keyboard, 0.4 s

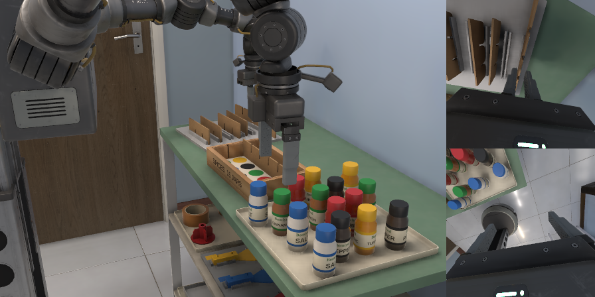R 81 324 761, 0 100 0, 23 0 -97, 110. L 99 496 1696, 0 100 0, 88 0 47, 16. Base. Camera 1375, -1 36 93, 100 2 0

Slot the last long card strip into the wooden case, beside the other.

L> f8
